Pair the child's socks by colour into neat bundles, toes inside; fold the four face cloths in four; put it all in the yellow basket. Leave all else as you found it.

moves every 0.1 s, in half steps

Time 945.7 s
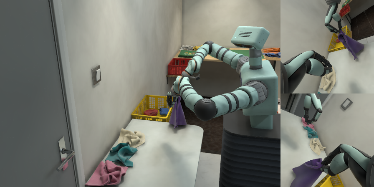C521 R554660646491600498403491478000t510525604i517536603m506539606e619601715 L540660601496600508546509412000t513460603i518450605m503459605e565622504

hold
hold
hold
hold
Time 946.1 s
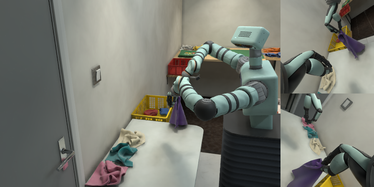C521 R554660646491600498403491478000t510525604i517536603m506539606e619601715 L540660601496600508546509412000t513461604i518451605m503459605e565622504

Li500502500
hold
Lt499499499i500501499
hold
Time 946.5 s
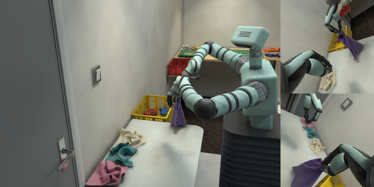C521 R554660646491600498403491478000t510525604i517536603m506539606e619601715 L540660601496600508546509412000t513461603i518451605m503460605e565622504

hold
hold
Lt499499500
hold
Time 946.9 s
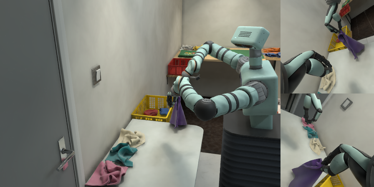C521 R554660646491600498403491478000t510525604i517536603m506539606e619601715 L540660601496600508546509412000t513461603i518451605m503460605e565622504

hold
hold
hold
hold
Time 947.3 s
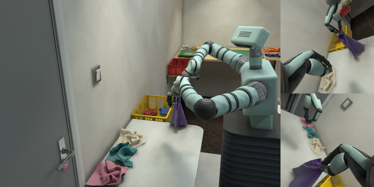C521 R554660646491600498403491478000t510525604i517536603m506539606e619601715 L540660601496600508546509412000t513461603i518451605m503459605e565622504

hold
hold
hold
hold
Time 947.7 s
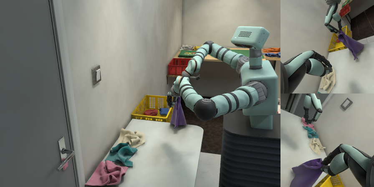C521 R554660646491600498403491478000t510525604i517536603m506539606e619601715 L540660601496600508546509412000t513461603i518451605m503459605e565622504

hold
hold
hold
hold
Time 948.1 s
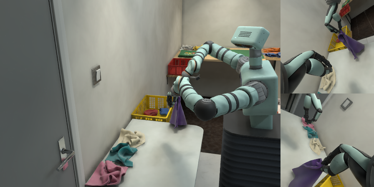C521 R554660646491600498403491478000t510525604i517536603m506539606e619601715 L540660601496600508546509412000t513461603i518451605m503459605e565622504

hold
hold
hold
hold
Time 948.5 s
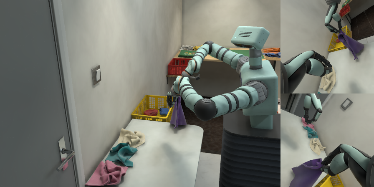C521 R554660646491600498403491478000t510525604i517536603m506539606e619601715 L540660601496600508546509412000t513461603i518451605m503459605e565622504

R496504498500502500500 L507506491498500500500t499500500m500499500
R489510495500504500500 L512516481t499508501i500496501m500492501
R483514494500506500500 L515522472498500498500t498518502i500490501m500487501
R477518494500508500500 L517526468t498522501i500488501m500485501
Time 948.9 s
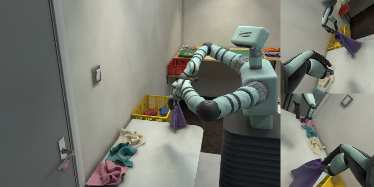C521 R551663646492600498402492482000t510525604i517536603m506539606e616603713 L543664596496600507547508412012t512472605i518445606m503450606e568623501

R473524493500510500500 L515526470498500498500t499516500m500486500
R471528493500510500500 L514520476496500498500
R471530495500510502500 L509510487t501503500
R474532497500510502500 L504504496t501501500m500498500
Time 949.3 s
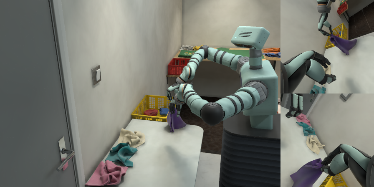C521 R544670644492600499401492489000t510525604i517536603m506539606e610608709 L544668592497600505547506412032t512483605i518438606m503439605e571624497

R474532497500510502500
R475532495500508502500
R477530494500508500500
R481528496500508500500
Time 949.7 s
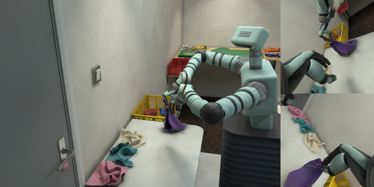C521 R538678643492600500400492496000t510525604i517536603m506539606e605614705 L544669592497600505547506412032t512483605i518438606m503438605e571624497

R486522497500506502500
R490516499500504502500 L504496502
R496506500
hold
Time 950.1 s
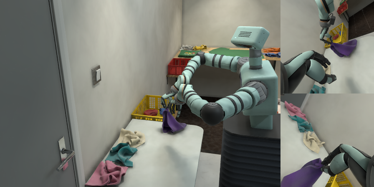C521 R536681643491600500400491499000t510525604i517536603m506539606e603617702 L545669592497600505547506412032t512483605i518438606m503438605e571624497

hold
R502498502
R502498502
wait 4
R498506498 L506510499
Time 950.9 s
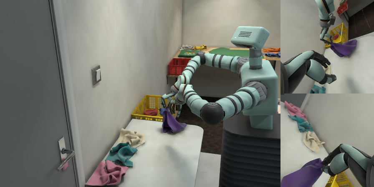C521 R536681643491600500400491499000t510525604i517536603m506539606e603617703 L545669592497600505547506412032t512483605i518438606m503438605e571624497

R489516495498498500500 L510524499500502500500
R483524494498496500500 L514534499498504500500
R479528492500496500500 L516542496
R477534488500496500500 L516544496500504498500
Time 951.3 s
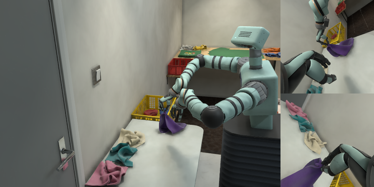C521 R531687641492600499400492496000t510525604i517536603m506539606e601621700 L547677591497600504545505411032t512483605i518438606m503438605e571628496

R476540484500494502500e483528472 L516542496500504498500
R474538483500494502500 L514532497498504500500
R476538482500496502500 L510520499
R476540482500494502500 L506508501500502500500
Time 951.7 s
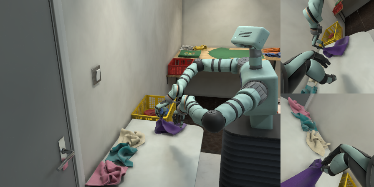C521 R525696637492600499401492492000t510525604i517536603m506539606e598628693 L549684590498600503542504410032t512483605i518438606m503438605e572632496

R476538480500492500500
R476538478500492500500
R477536476500492502500
R480532478498492502500
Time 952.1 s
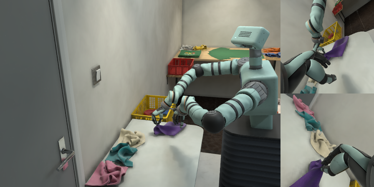C521 R519706633492600499401492486000t510525604i517536603m506539606e595635685 L549685590498600504542504409032t512483605i518438606m503438605e572633496

R482528480498492502500
R486522481500494502500
R491514487500496502500
R497506494
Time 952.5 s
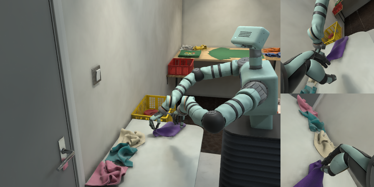C521 R515711628492600498402492481000t510525604i517536603m506539606e593639679 L549685590498600504542504409032t512483605i518438606m503438605e572632496

R502500500
hold
hold
R510486501
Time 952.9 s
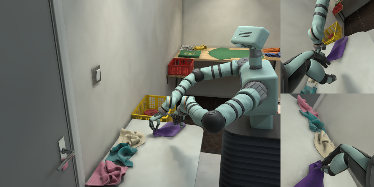C521 R516712628491600498402491481000t510525604i517536603m506539606e593640678 L549685590499600504542504409032t512483605i518438606m503438605e572632496

R520472502
R529460505e503468526
R535452504500498500500
R538444502
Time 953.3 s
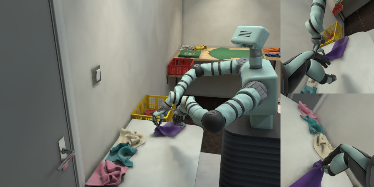C521 R522703629491600498402491481000t510525604i517536603m506539606e594634685 L549685590499600504542504409032t512483605i518438606m503438605e573632496

R542442502500498498500
R544440501
R546440501500498498500
R546438501
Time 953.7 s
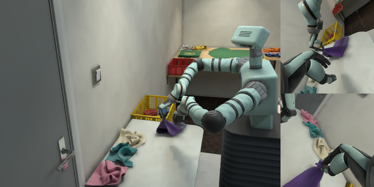C521 R531690629491600498403491480000t510525604i517536603m506539606e597625692 L549685590499600504542504409032t512483605i518438606m503438605e573632496

R546438499500498500500
R546440497e510452517
R546442497500498498500
R546442497 L502496500500502500500
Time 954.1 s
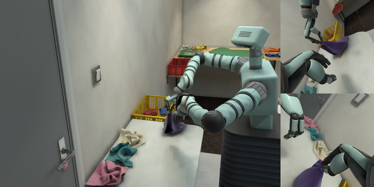C521 R541677628491600498403490478000t510525604i517536603m506539606e600615698 L549685590499600504542504409032t512483605i518438606m503438605e572633496

R546440495500498498500 L502496498
R548440493 L501496494498504500500
R548442493 L499494490500506500500
R548442493500498500500 L496494484500508500500
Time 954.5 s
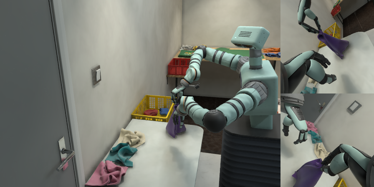C521 R551665626491600497403490477000t510525604i517536603m506539606e603606700 L549684588499600504538504408032t512483605i518438606m503438605e573631495

R548442493 L496494478500506500500
R549442491502498498500 L495492476500506502500
R549444491502498498500 L493490473500506502500
R545448491500498498500 L493490473500506500500
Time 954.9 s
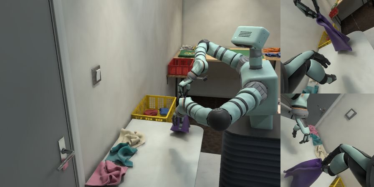C521 R561653624491600498403491476000t510525604i517536603m506539606e607596701 L547683583498600504534504406032t512483605i518438606m503438605e576628491

R539454492500498498500 L493492477500506500500
R533462492 L496494480498504500500
R526472495500498500500 L497494486498502500500
R514484499 L499494494500502500500
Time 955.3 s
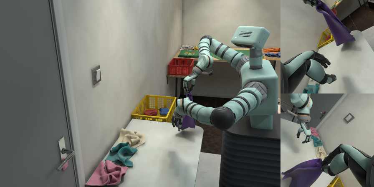C521 R567646623491600498404491475000t510525604i517536603m506539606e611589701 L546682578499600503531504405032t512483605i518438606m503438605e579625489

L502496500
hold
hold
hold
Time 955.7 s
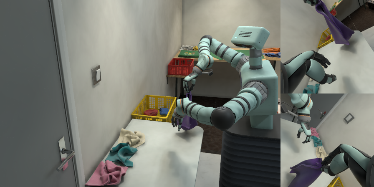C521 R567646623491600498404491475000t510525604i517536603m506539606e611589701 L545682578499600504530504405032t512483605i518438606m503438605e579625488

R504496500
hold
hold
hold
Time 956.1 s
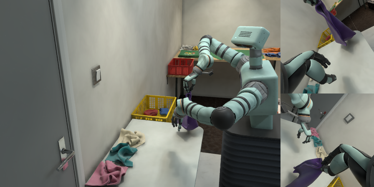C521 R567646622491600498404491475000t510525604i517536603m506539606e611589701 L546682578499600504530504405032t512483605i518438606m503438605e579625488

hold
hold
hold
hold
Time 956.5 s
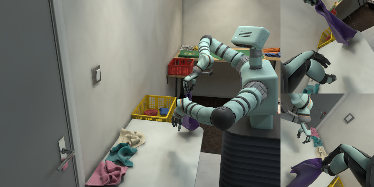C521 R567646622491600498404491475000t510525604i517536603m506539606e611589701 L546682578499600504530504405032t512483605i518438606m503438605e579625488

hold
hold
hold
hold
